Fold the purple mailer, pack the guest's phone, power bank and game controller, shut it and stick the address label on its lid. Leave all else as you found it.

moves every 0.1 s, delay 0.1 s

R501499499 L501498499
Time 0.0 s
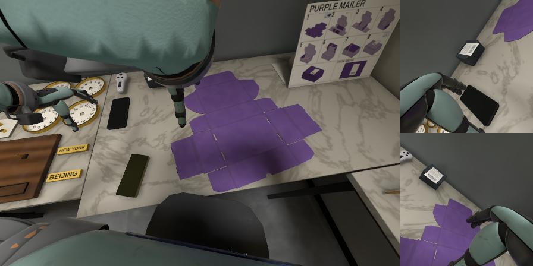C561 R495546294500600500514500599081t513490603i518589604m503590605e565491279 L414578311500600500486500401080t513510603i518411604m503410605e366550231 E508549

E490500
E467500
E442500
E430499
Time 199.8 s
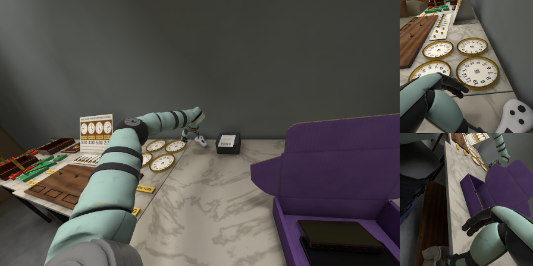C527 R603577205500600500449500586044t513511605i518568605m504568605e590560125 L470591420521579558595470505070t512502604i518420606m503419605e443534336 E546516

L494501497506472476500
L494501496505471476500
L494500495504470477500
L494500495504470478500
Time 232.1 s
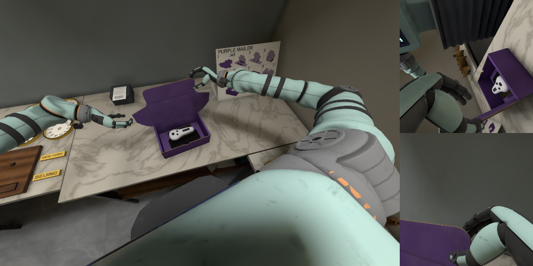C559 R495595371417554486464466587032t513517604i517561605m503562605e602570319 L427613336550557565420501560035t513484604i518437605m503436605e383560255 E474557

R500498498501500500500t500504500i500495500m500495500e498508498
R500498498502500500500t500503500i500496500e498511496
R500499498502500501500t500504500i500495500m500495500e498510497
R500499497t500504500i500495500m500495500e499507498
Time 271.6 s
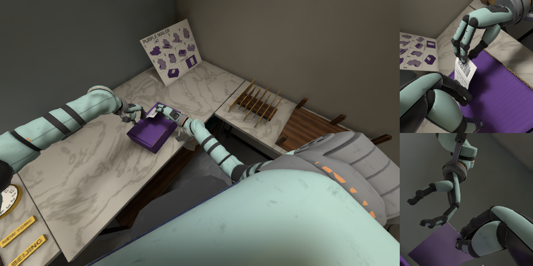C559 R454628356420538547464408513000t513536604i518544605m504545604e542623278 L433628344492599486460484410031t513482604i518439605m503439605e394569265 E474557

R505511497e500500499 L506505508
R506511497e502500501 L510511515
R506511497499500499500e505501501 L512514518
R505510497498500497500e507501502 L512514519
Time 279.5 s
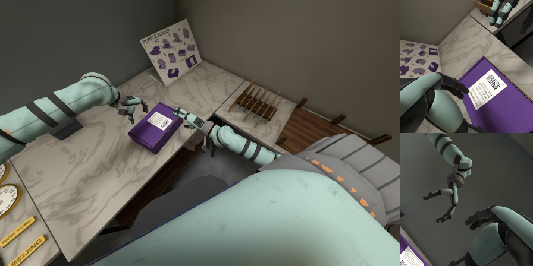C559 R482619340429553546451415522074t512496604i518583605m503583605e588616279 L438615342492599486458484411066t513500604i518421606m503421605e391561266 E474557

hold
hold
hold
hold
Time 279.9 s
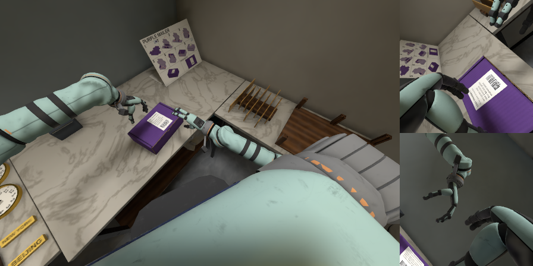C559 R482619340429553546451415522074t512496604i518583605m503583605e588616279 L438615342492599486458484411066t513500604i518421606m503421605e391562266 E474557

hold
hold
hold
hold
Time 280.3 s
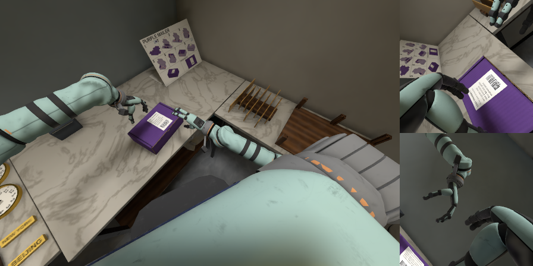C559 R482619340429553546451415522074t512496604i518583605m503583605e588616279 L438615342492599486458484411066t513500604i518421606m503421605e391562266 E474557

done
